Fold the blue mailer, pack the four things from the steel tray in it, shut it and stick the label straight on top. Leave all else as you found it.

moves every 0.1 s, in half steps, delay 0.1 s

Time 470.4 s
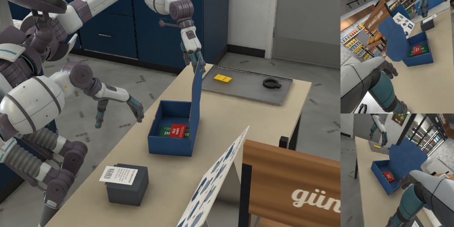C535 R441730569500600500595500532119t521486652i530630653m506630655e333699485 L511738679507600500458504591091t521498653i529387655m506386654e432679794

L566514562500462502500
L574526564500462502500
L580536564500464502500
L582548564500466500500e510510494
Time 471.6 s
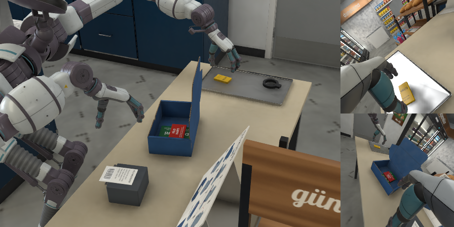C535 R440730569500600500595500532119t521486652i530630653m506630655e333699485 L546754707503600500417503556091t521498653i529387655m506386654e435683793

L502520498498498502500
L502550496496496504500
L502566496496496506500
L500556496496498504500e510518494
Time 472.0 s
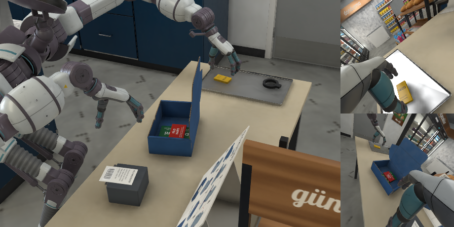C535 R440730569500600500595500532119t521486652i530630653m506630655e333699485 L546760706502600499416502554091t521498653i529387655m506386654e436685792

L500538498e506508496
L498530500
L500522500
hold
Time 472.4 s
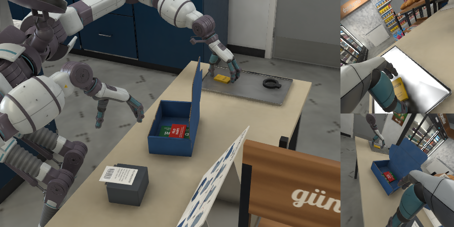C535 R441730569500600500595500532119t521486652i530630653m506630655e333699485 L546768706500600497416502554091t521498653i529387655m506386654e437688791

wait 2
Lt500496500i500502500m500504500
Lt500492500i500506500m500507500
Lt500489500i500509500m500511500
Lt500487500i500511500m500511500
